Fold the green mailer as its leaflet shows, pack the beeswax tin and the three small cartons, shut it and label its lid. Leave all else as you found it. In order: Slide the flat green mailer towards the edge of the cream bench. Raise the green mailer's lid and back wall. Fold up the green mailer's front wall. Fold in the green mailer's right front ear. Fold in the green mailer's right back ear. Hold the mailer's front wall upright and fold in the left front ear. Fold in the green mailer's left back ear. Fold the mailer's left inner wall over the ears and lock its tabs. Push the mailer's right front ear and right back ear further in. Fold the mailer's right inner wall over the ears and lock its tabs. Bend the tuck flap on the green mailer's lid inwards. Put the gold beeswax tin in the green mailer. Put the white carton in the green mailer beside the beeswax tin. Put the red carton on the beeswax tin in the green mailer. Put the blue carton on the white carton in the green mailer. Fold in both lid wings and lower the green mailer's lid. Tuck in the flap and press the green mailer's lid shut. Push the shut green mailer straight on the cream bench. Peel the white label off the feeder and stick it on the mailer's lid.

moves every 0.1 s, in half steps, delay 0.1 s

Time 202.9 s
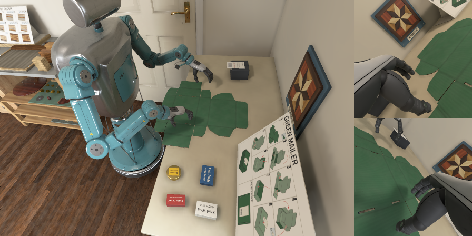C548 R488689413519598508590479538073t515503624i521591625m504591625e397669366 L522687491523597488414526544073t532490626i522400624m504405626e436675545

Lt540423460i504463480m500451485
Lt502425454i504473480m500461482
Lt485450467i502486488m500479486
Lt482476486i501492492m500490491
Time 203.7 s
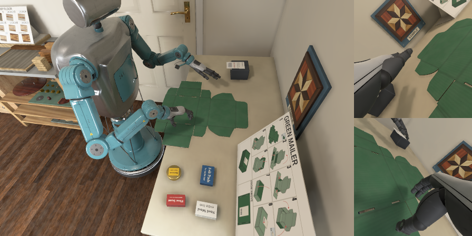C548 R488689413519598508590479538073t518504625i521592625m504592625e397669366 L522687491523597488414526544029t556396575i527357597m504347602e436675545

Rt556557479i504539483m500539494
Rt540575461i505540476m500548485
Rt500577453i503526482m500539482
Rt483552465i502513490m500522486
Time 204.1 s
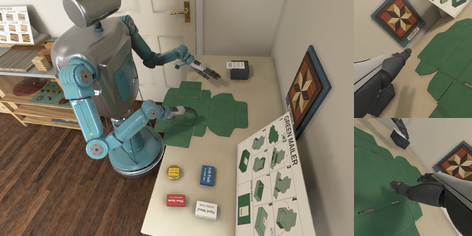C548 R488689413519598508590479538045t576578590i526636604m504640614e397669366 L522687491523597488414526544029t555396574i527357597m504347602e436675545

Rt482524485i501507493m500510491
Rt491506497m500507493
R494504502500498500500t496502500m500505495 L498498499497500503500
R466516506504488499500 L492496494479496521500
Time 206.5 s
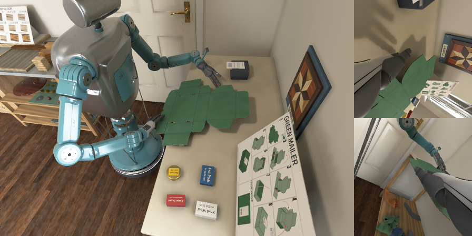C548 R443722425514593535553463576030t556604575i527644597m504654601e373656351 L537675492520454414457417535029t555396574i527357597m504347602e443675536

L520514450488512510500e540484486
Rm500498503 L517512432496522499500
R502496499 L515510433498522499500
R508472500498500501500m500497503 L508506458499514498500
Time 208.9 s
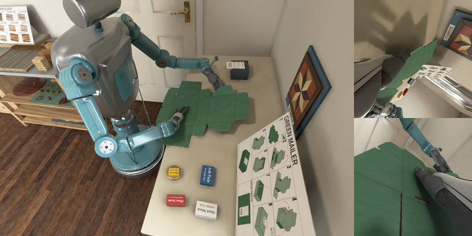C548 R481717432505594533549469581033t556604575i527646594m506658596e406666365 L535674479493439421470426560031t556396574i528355596m505345600e461665531

Ri499493507m496489512 L446486487482530468500i498502502m499502502
Ri500494506m496488512 L442492482483530463500i498501501
Ri500494507m496487513 L443496484488528460500t499500501m498503503
Ri500494506m496487513 L443498486492526459500i499501501m498502503
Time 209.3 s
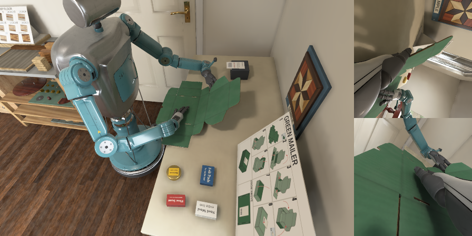C548 R481717432505594533549469581031t556604575i527644596m505656598e406666365 L523672478462437432466441574030t556396574i526357597m506346601e465661528

Rm496488512 L447502489495524457500i500500499m498502503
L448504489497522457500t498500501m498503504e507492502
Ri500494506m496487513 L453506491497520455500i501499499m498502503e505494509
Ri500495506 L454508493497522455500m498502502e504496507
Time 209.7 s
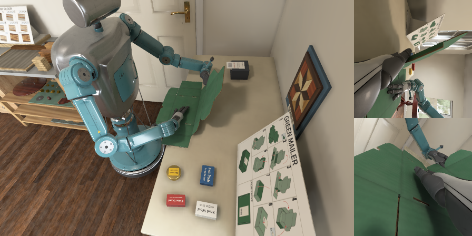C548 R481716432506594533549469581031t556604575i527643597m505655599e406666365 L512673477434453441461455580029t555396575i526357597m505347603e467660529

Rm496486513 L459512496499522456500e506496500
Rm496486514 L463514501499522456500m498501501
L468518504499520456500
Rm495485515 L470520505499520456500m499501501
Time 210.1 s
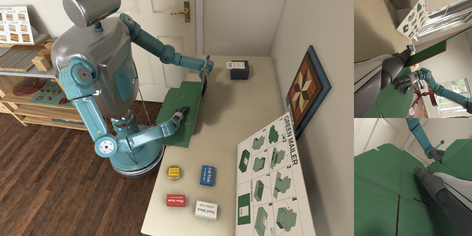C548 R481716432506594533549468581030t556604575i527643597m505655599e406666365 L503676477415477453460469586030t555396575i527356597m504346602e468659529

L471518507501520456500
L473518508501520456500t500500499
Rm496484516 L473526508499518454500e491506524
Ri500496504m496484516 L473532508494514454500t500499499e484512530
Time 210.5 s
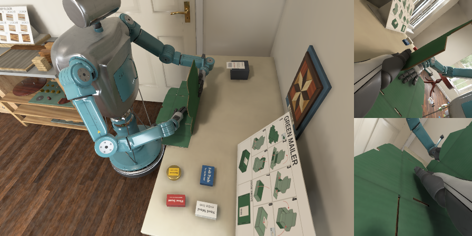C548 R481716432506594533549468581030t556604575i526643598m504655600e406666365 L498682480407507464463483592030t554396574i527356597m505346600e467660532

L471534509493512456500t501500500e477516526
Rm496483517 L474534510495512456500m498503504
L478536509494510454500
Ri500497503 L481536508495510456500m498504505
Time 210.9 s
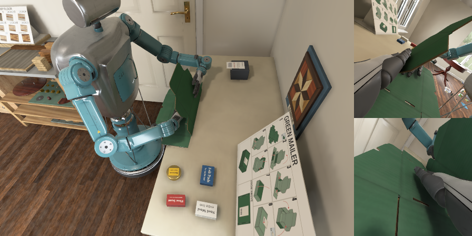C548 R481716432506594534549468581030t556604575i526642598m504655601e406666365 L493690482412537470468501595030t555396574i527356597m505345600e461663538

Rm496482517 L487538506497510455500m497504504
L495542506499510454500m497503504
Ri501498503 L499544504499510454500m497503504
R494518494 L501540504499510456500m497504504
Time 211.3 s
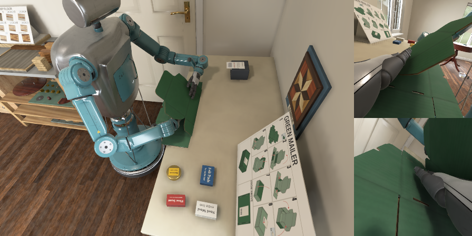C548 R481716432506594534549468581030t556604575i526643598m504655601e406666365 L492698483428564473477514596030t555396574i527356597m505345600e457666542

R491498492i501498502m496482516 L501526502500506473500m497506506
R487478483 L498516501i499501501
R473480452492498507500i500500499m497483515 Lm497506506
R456494424495496504500i500502497m499486511 Li498503503m496507507
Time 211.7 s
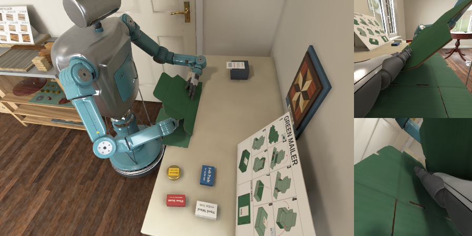C548 R478712428504595532549471582025t556604575i527641600m501646610e404664361 L492701483436572473481519596031t555396574i528355594m505345599e455667543

R445504410497494503500i499503497m500488509 Li498503504m496507508
R448510413497494503500m500491507 Li498503504m496506507
R464530442m501493505 Li498503504m496506507
R481548470m502494504 Lm496508508
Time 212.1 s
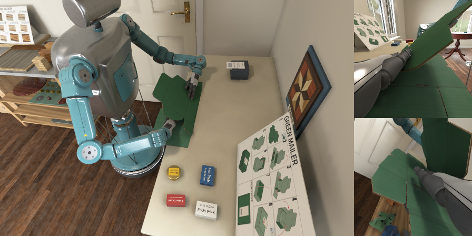C548 R469713413504595532546470583027t556604575i526644597m501648608e394659353 L492701483436572473481519596031t555396574i527355595m505345600e455667543

R490542486m502493506 Lm496508509
Rm501491509 Li498504504m496509509
Rm501489511 L499508502
Ri500499501 Li498504504m496509509
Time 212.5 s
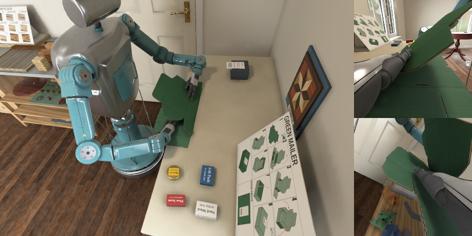C548 R469717412504594533546468583032t556604575i527645596m504656598e394660354 L492701483436572473481520596030t555396574i527356596m504346601e455667543

Rm501488513 L497508503509502501500m496509509
Ri500498502m501486515 L497506505518504490500i498504504m496509510
Ri500498503m501485516 L495504506528508477500m497509510
Ri500497503m500486515 L494502506535510471500i499504505
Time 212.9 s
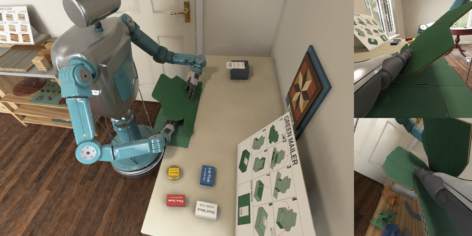C548 R469717412504594533546469583032t556604575i527645595m504657598e394660354 L493700484443580480485514598030t555396574i526356596m504345600e455666545

Ri500497503m500485515 L491502505537510470500
Ri500497503m500484516 L488504502537510472500
R493516498494498506500 L485508500536512474500
Rm500484516 L487512500527510486500m499511511
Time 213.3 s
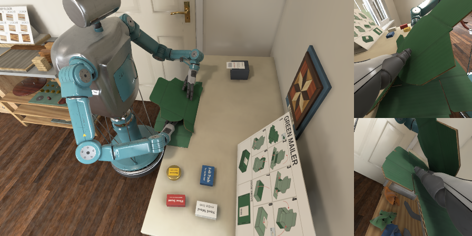C548 R469717412504594534546468583031t556604575i527644596m504656599e394660354 L493698485463593498490499600031t555396574i524355595m502345600e454665549

Rm500483517 L490516501516506499500i503506507m500511512
Ri499497503 L492520500500500521500i503507507m501512512
Rm501482517 L496520501489494539500i504507508
R493516496m501481518 L498512499486490550500i504506507m501511511
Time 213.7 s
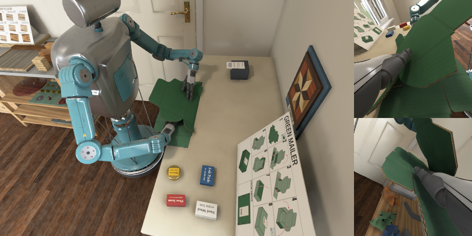C548 R469717412504594534546468583031t556604575i527643597m504656599e394660354 L493699484455589491487504599029t555396574i526357597m503347602e454666548

Ri499497504 L498500499489486553500m500511510
Rm500481518 L499488498494484556500i502504504m500510509
Rm500480519 L501480496499484557500i501501501m499508508
Ri499498502 L504474493499482557500i499497496m500507507
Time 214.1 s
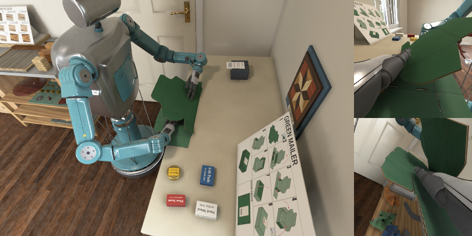C548 R469716412504594534546468583030t556604575i527643598m505655600e394660354 L492695483427564477474505597024t555396574i529362603m504352607e457665543

Rm500480519 L508472491499482557500i498495494
L512470490500480556500m500502502
Rm500480518 L517470488500480556500m500500499
Rm500479518 L526472488502480554500i500499499m500498498
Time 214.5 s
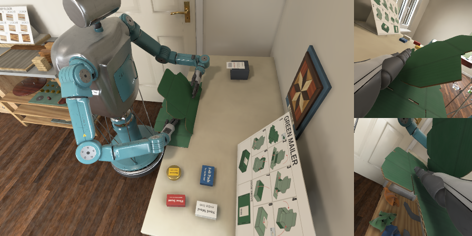C548 R469716412505594535546467583030t556604575i527643598m505655601e394660354 L494688481411530464461493592025t555396574i527357597m504354610e460664538

Ri499499501 L536472487504480553500m500498498
L542472487506478553500m500498498
Ri499500501 L543474491505476551500m500496496
L545476509505472543500m500495495
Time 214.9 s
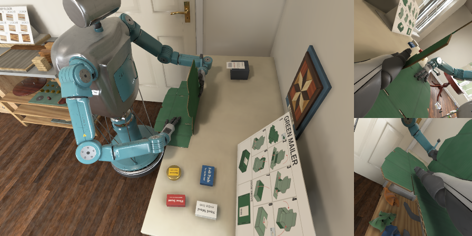C548 R469716412505594535546467583030t556604575i527643598m505654601e394660354 L502680478413497451453473584027t555396574i527357597m504352607e464661534

Ri499500501m500479518 L547478532503466530500m500495495
L544480549502462520500
Ri500499500m499478519 L540482557505460509500
Ri500496504 L521488554513468488500
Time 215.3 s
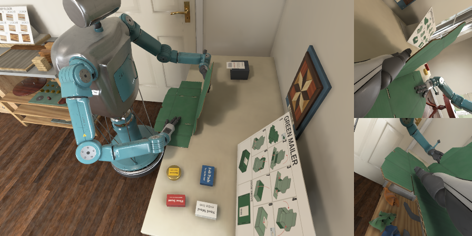C548 R469716412505594535546467583030t556604575i526643598m505654601e394660354 L512675486431485429438462569029t555396574i527357597m504347602e459664542

Ri500500499 L501494550524476470500
Ri500501498 L488498543529482460500
Ri500502497 L485502540532488455500
Ri501502497 L482506537532492455500
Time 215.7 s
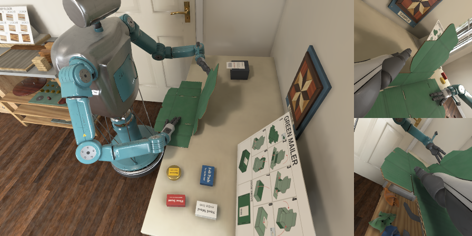C548 R469716412505594535546467583029t556604575i526642599m504654602e394660354 L511676496442518420420470552029t555396574i527357597m504347602e448666555

Ri501501496 L478510536532494455500
L466514533533504452500
R490514495 L456514528535514450500
R490484495i500501499 L449514524535522452500
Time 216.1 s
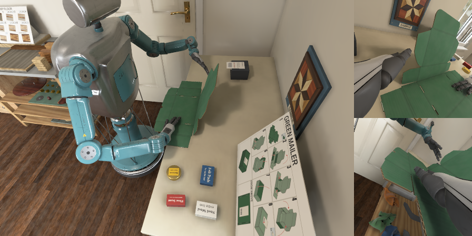C548 R469716412505594535546467583029t556604575i527642596m504653602e394660354 L505680503454556431413489548029t555396574i527357597m504347602e438665565

R489450497490502507500i500499502m500478518 L446514521536528453500
R497432509487510504500i500499503m500482514 L446512521536530453500
R508426527484520503500i500500501m500493505 L446508523536530453500
R517424541482528501500m500513490 L449506524536530453500
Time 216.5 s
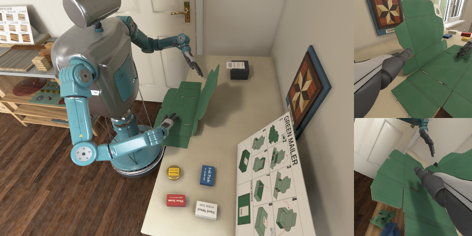C548 R469703414505596527553475581019t556604575i527643598m504632620e393654349 L493683509468585458423503564029t555396574i527357597m504347602e428661574

R520426546481532500500m500519484 L455504522533528458500
R522428550481534500500m500518485 L472502513522518475500
R522432545483532499500 L491502505
R516458526489522499500m501504496
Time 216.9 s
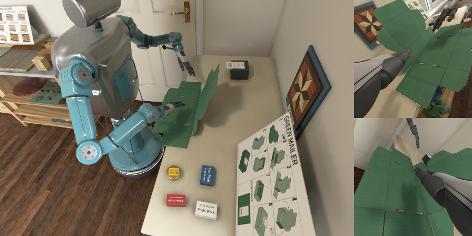C548 R474688423509599512570485570030t555604575i527643597m504653603e401657353 L488684513483596476434507574029t555396574i527357597m504347602e422658579

R507484508m501501498 L500502500500500500500
Rm500500499
Rm500499500
Rm500499500
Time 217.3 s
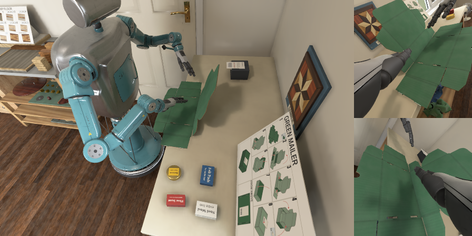C548 R475686424510599509573486567028t555604575i527643597m504650606e403658354 L488684513483596476434507575029t555396574i527357597m504347602e422658579

Rm500499500
R500502500m500504494
R500504500
hold
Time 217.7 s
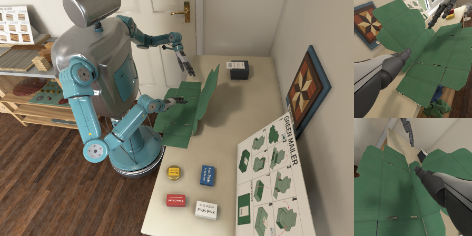C548 R475686424510599510573486567028t555604575i527643597m504649607e403658354 L488684513483596476434507574029t555396574i527357597m504347602e422658579

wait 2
Lt503502501i500501502
Rm500499500 Lt519519511i498509510m500506506
Rm500503496 Lt522547530i496520518m500519515
Lt502576544i495528522m500534520
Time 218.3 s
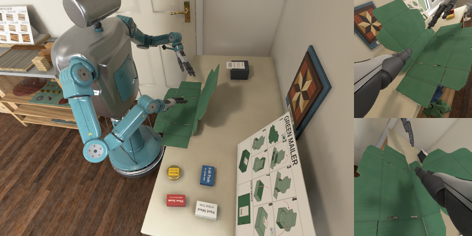C548 R475686424510599510573486567027t555604575i527643597m504649608e403658354 L488684513483596476434507574034t565404580i526361602m504350605e422658579

Lt458592541i496527517m500534516
Lt445575524i498518510m500529509
Lt452545506i499512505
Lt475522497
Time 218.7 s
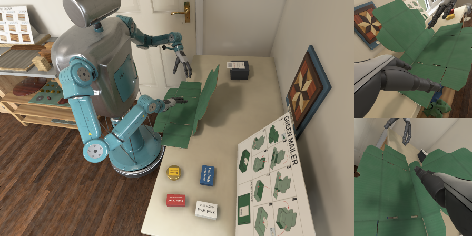C548 R475686424510599510573486567028t555604575i527643597m504650607e403658354 L488684513483596476434507574092t533498626i521392623m504389625e422658579

hold
Rt503498501i499499502
Rt519481511i498491510m500498501 Lt498502500
Rt522452530i496479519m500483512
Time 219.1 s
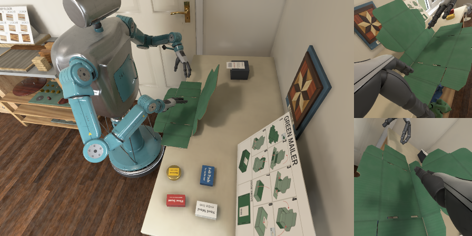C548 R475686424510599510573486567029t557603575i527643598m504650607e403658354 L488684513483596476434507574096t517512623i521399626m504393625e422658579

Rt501424544i496472522m500466517
Rt458408541i496473517m500463514
Rt445426524i498481510m500476507
Rt453455506i499489505m500487502
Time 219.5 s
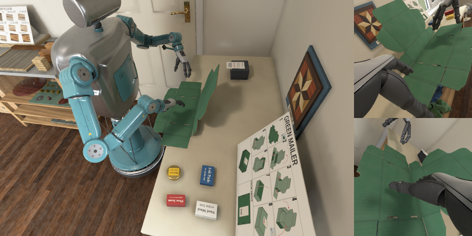C548 R475686424510599510573486567078t553521624i522613621m504614624e403658354 L488684513483596476434507574096t516512623i521399626m504393625e422658579

Rt476478497
Rt490491497
R501500502499502498500t495501500i500498501m500498500 L501500498t500498501i500499500m500502500
R505500517507512488500t497510501i500493501m500493500 L504502465505510494500t499495501i500501500m500505500
